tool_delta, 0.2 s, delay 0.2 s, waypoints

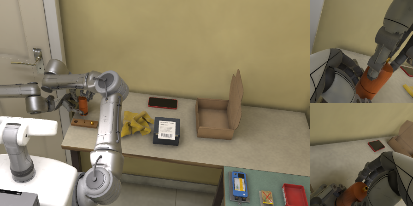R -279 1144 1339, 0 100 0, 93 0 36, 34, tips 14 25 134, 26 76 135, 7 76 135, -11 47 60. L -285 1208 1342, 87 49 -8, -9 1 -100, 34, tips 14 -25 134, 26 -75 135, 7 -75 135, -11 -47 60. Base. Camera 1241, 4 65 76, 100 -6 0

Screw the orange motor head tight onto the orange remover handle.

R500499500500500495499t500499500i500501500m500501500r500500500 L492499505500499499485t505458483i497522493m499522491r500500500 B500500500
